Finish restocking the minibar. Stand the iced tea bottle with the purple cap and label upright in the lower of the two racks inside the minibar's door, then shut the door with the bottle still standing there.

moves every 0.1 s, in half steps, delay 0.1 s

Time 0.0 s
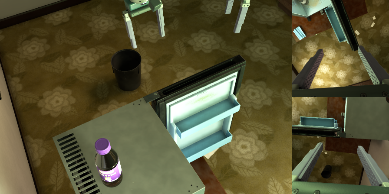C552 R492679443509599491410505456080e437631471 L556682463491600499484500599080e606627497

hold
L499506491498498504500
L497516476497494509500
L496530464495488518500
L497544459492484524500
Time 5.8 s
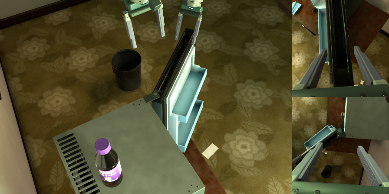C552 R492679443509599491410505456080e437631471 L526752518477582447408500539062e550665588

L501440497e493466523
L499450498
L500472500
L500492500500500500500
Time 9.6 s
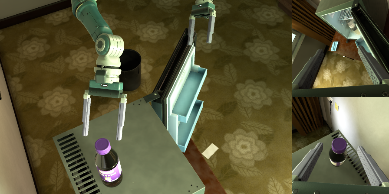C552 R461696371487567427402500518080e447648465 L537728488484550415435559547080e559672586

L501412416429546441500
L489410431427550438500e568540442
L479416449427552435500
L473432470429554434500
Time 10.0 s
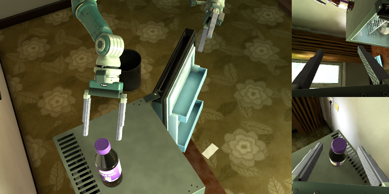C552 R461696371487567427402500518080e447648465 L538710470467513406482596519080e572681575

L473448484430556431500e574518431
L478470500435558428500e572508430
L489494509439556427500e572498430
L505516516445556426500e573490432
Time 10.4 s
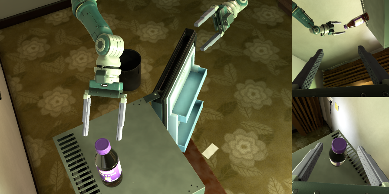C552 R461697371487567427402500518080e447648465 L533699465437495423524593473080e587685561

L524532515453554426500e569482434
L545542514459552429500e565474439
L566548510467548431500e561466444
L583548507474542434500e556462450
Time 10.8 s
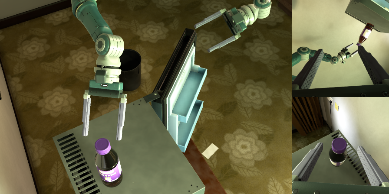C552 R461696371487567427402500518080e447648465 L537704469411516457545548425080e602682547

L590542504480536439500e550462459
L599534498485532443500e544462465
L598526497488526448500e537464469
L593518497493520455500e530468476
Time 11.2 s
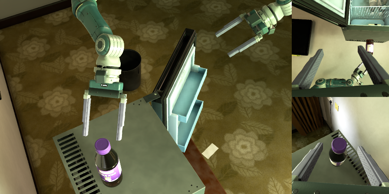C552 R461697371487567427402500518080e447648465 L553712470416548475537518409080e613674538

L583512497497516462500
L572506497498512471500
L554502499498508478500
L533500500500504486500
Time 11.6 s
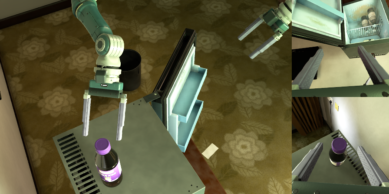C552 R461696371487567427402500518080e447648465 L574716469433572484525502403080e618667534

L516500499500502493500
hold
hold
hold
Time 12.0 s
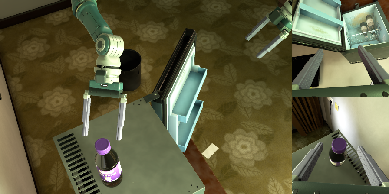C552 R461696371487567427402500518080e447648465 L579716469437577485523500403080e620666533

R499512491
R498524482
R498532478
R495532474
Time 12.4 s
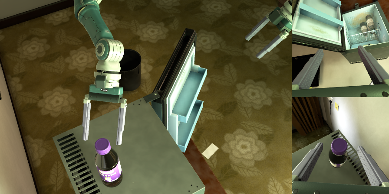C552 R460700369487567427402500518080e449649464 L579716469437577485523500403080e620666533

R495530474
R495524477
R496516483
R498510489
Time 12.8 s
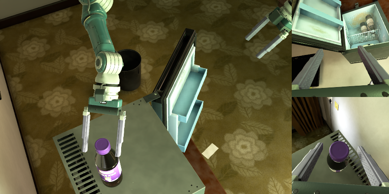C552 R459706364487567427402500518080e456652461 L578716469437576485523500403080e620666533

R498506494
hold
hold
R500500500498500501460
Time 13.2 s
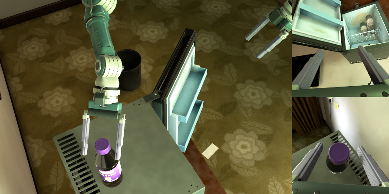C552 R459707362487567427402500518080e459653459 L578716469437576485523500403080e620666533

R500500500500500500460
R500500500500500500460
hold
R501500502500500500460
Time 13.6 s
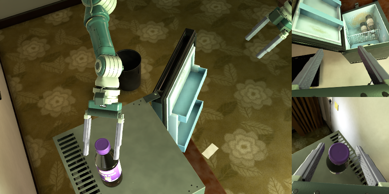C552 R459707362487567427402500518072e459653459 L578716469437576485523500403080e620666533

R500500500500500500460
R500500500500500500460
R500500500500500500460
R500500500500500500490
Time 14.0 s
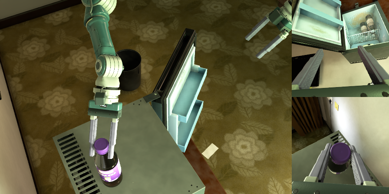C552 R459707362487567427402500518040e459653459 L579716469437576485523500403080e620666533

R500500500500500500490
R500500500500500500490
hold
hold
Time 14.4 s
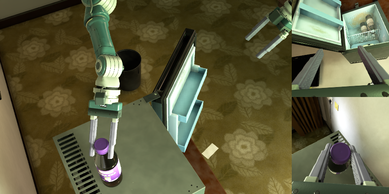C552 R459707362487567427402500518040e459653459 L579716469437576485523500403080e620666533

hold
hold
hold
R502488503
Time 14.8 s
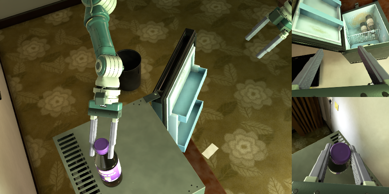C552 R459707362487567427402500518040e459653459 L579716469437576485523500403080e620666533

R507476507
R518462513499496498500
R527460523499490498500
R543468537500480500500
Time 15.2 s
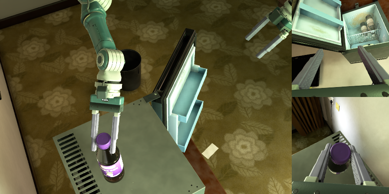C552 R462702365488567427401500516040e455652461 L579716469437576485523500403080e620666533

R557482549500472500500
R567492557500466500500
R568496558500462500500
R570496562502462499500
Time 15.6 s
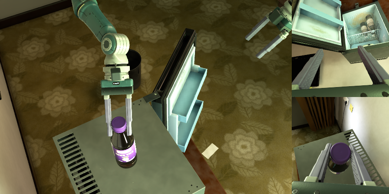C552 R474699375503567426400499495040e446648467 L579716469437576485523500403080e620666533

R573496562502462499500
R573496562499460498500
R572498563499460498500
R570496565500462500500
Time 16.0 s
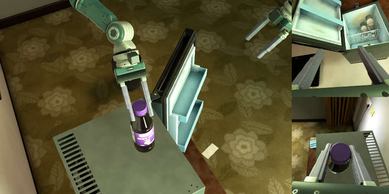C552 R489699389524567429405500468040e440644471 L579716469437576485523500403080e620666533

R572496563500462500500
R569496563500462500500
R570496565502462499500e497488499
R568496566502462499500e501492497
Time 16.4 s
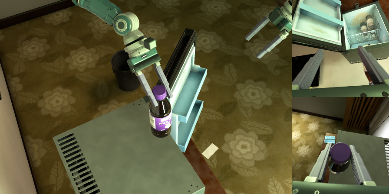C552 R504699402542567439418499443040e438641473 L579716469437576485523500403080e620666533

R567496564499462498500e502496496
R568498566499462498500
R568496566500462500500
R568496568500462500500
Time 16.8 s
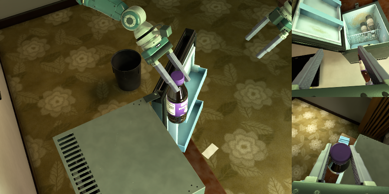C552 R516699414556567450434500425040e438640472 L579716469437576485523500403080e620666533

R568496568500462500500
R566496567502462499500
R565496568502462499500
R565496568500462500500
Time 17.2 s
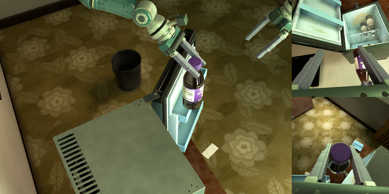C552 R533698430568567470460500408040e442644469 L578716469437576485523500403080e620666533

R564498566500462500500
R565496568500462500500
R563496569500462500500
R562496567499462498500
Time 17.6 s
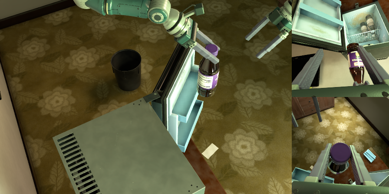C552 R547698445573567490487500401040e448650465 L578716469437576485523500403080e620666533

R562498567501464497500
R559496567502464499500e556520476
R557496563500466500500e558514475
R547496551500472500500
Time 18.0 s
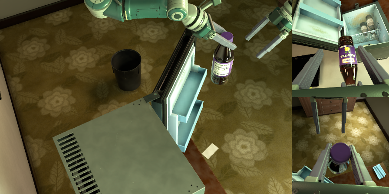C552 R560698459574567510514500401040e459655461 L578716469437576485523500403080e620666533

R535496539500478500500
R517496520500488500500
R504498507
hold
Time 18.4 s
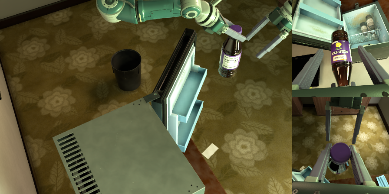C552 R566698466571567520527500404040e468657458 L578716469437576485523500403080e620666533

hold
hold
L486504497
L472508494
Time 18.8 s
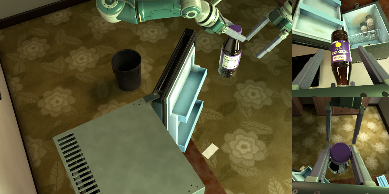C552 R566698466572567520527500404040e467658458 L578716469437577485523500403080e620666533

L459514491
L448518489
L446516490
L450512489
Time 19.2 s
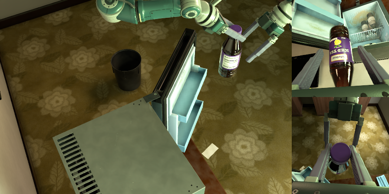C552 R566698466572567520527500404040e467658458 L569719467437576485523500403080e616668531

L460508490
L469504492
L478500495
L483500496
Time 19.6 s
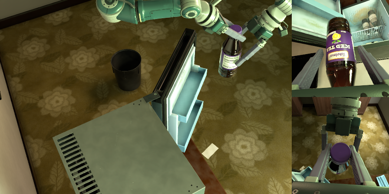C552 R566698466572567520527500404040e467658458 L561721465437576485523500403080e612671528

L492500498
hold
hold
L500500500500500500460
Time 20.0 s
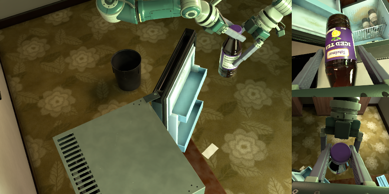C552 R566698466572567520527500404040e467658458 L559721465437577485523500403080e612671527

L500500500500500500460
L500500500500500500460
hold
L500500500500500500460
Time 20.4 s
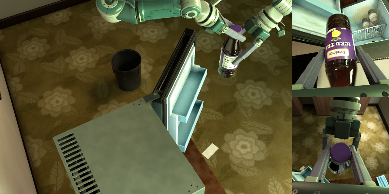C552 R566698466572567520527500404040e467658458 L559721465437577485523500403071e612671527

L500500500500500500490
L500500500500500500490
L500500500500500500490
L500500500498500501490
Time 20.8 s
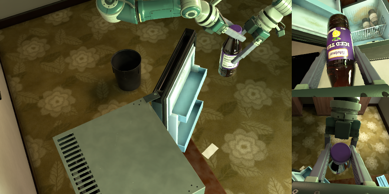C552 R566698466572567520527500404040e467658458 L559721465437577485523500403059e612671527

L500500500498500501490
hold
hold
hold
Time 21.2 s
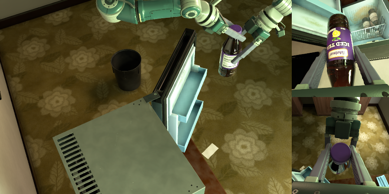C552 R566698466572567520527500404040e467658458 L559721465437576485523500403058e611671527

hold
hold
R501500497500500500540
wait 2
R499498498
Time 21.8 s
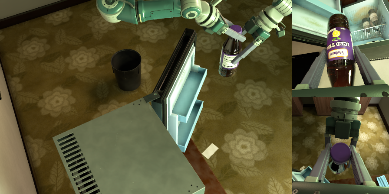C552 R566698466571567520527500404040e468658458 L559721465437576485523501403058e611671527

L501496497
hold
hold
hold
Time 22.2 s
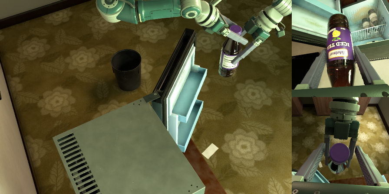C552 R566698466572567520527500404073e467657458 L559721465437576485523500403058e611671527

hold
hold
R494494499
R485482495
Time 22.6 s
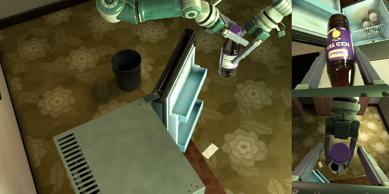C552 R566698466572567520527500404080e467657458 L559721465437576485523500403058e611671527

R476466492
R465454489
R463454490
R469462492
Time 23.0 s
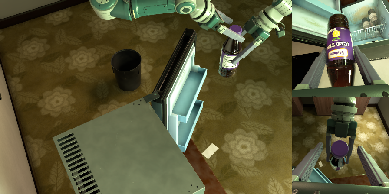C552 R561691464572567520527500404080e462653457 L559721464437576485523500403058e611671527

R480474494 L499502503497504499500
L499510506492508498500
L499518510486514500500
L498526515478520500500
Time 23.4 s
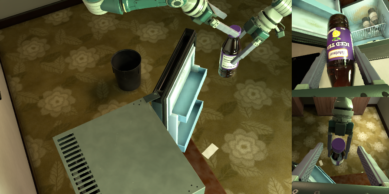C552 R556686463572567520527500404080e458649458 L559722465437576485522498402058e611671528

L499532520476524499500
R500500500 L499536520475526497500
L499536520473528498500
L499534520473526498500
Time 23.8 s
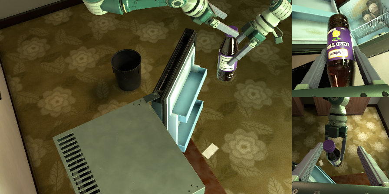C552 R556686463571567520527500404080e458649458 L558729469435574482504480402058e611674532

L499534520472526497500
L499534520472526497500
L499536520473526498500
L499536520475526497500
